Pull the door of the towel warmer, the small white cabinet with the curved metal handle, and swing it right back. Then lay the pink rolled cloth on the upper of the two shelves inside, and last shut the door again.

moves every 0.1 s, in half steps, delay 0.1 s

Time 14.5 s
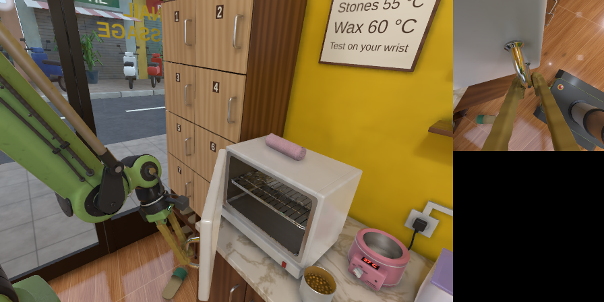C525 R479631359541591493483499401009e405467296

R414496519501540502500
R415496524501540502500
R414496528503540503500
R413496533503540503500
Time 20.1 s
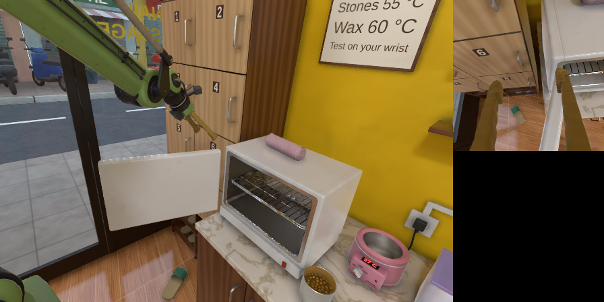C525 R485580458544574551575500434085e409467307

R586482487508462494500
R582484486508462494500
R583486484508464494500
R583486482510464494500
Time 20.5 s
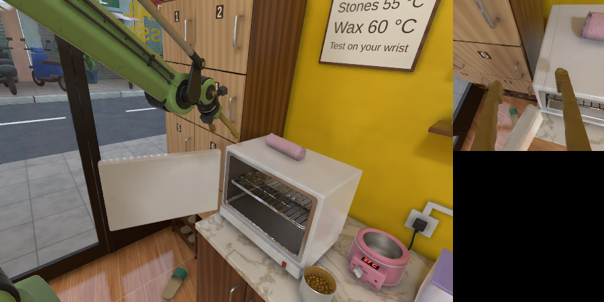C525 R503577456530570565591501458084e411467306

R581486482509462496500
R582488480509462496500
R580488477509462498500
R580488477509462498500
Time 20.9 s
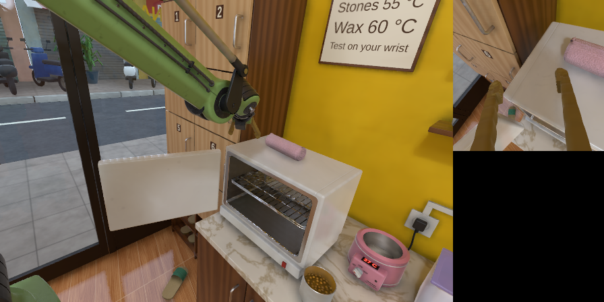C525 R521575452512564576599500484085e420469311

R581490475509462498500
R579490475508462500500
R578490470508460500500
R578492470508462500500
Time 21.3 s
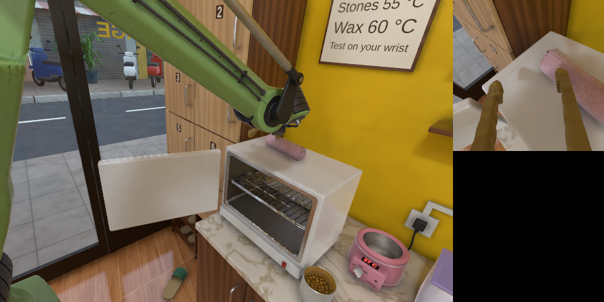C525 R540572446487559580599500516085e441474320

R578494469508462502500
R578492469507462504500
R579494467507462504500
R573494467507464504500
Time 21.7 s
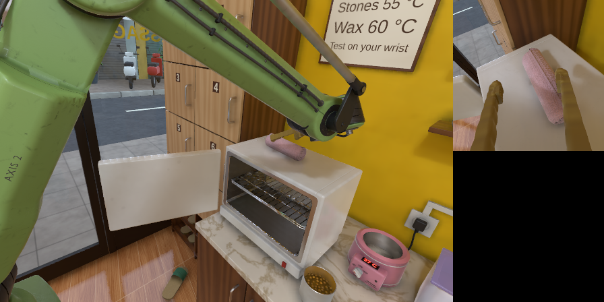C525 R555571441467554577592500540085e457482324

R561494472507470504500
R545496478505478503500
R524496486504486501500
hold
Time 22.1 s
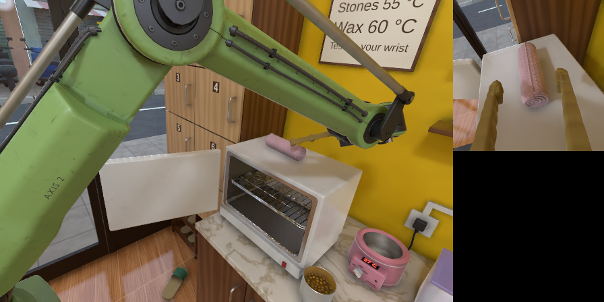C525 R567570435450550571582500558085e476495329

hold
hold
hold
hold
hold
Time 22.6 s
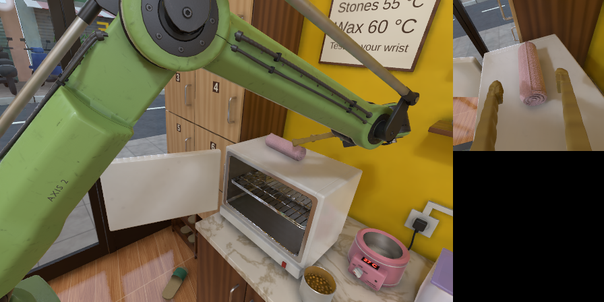C525 R568570435450550571581500558084e477495329

R499494498
hold
hold
hold
R485512517
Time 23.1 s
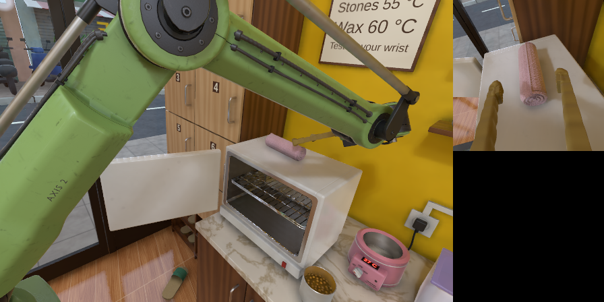C525 R568570435450550571581500558084e476495329

R472528536
R468542545498500500500
R473548541
R478546529
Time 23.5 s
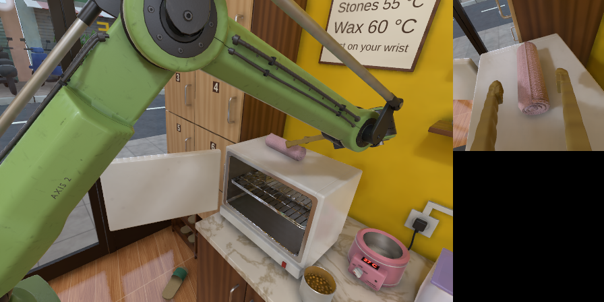C525 R563577442450550570581500558084e476496333

R485538519
R492520506
hold
hold
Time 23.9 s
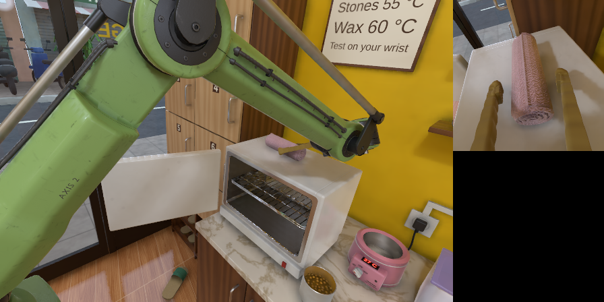C525 R560584446450550570581500558084e477498335

R499496498500500500460
R498498500500500500460
R498498500500500500460
R499496498500500500460
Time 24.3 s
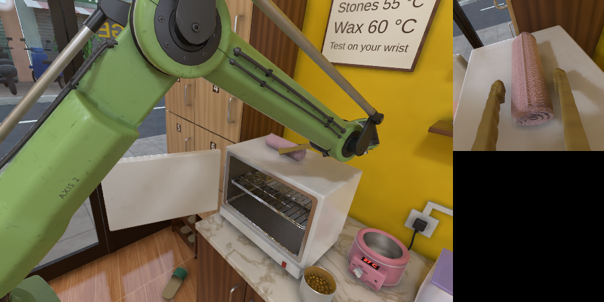C525 R560584446450550570581500558070e477498335

R499496498500500500460
R499496498500500500460
R498498500500500500490
R498498500500500500490
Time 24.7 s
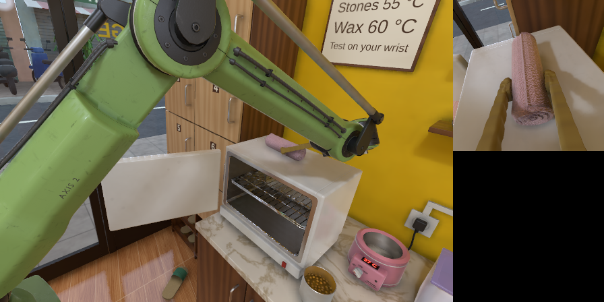C525 R560584446449550570581501558048e477498335

R499498498500500500490
R499498498500500500490
R499498498500500498490
R498498500500500498490
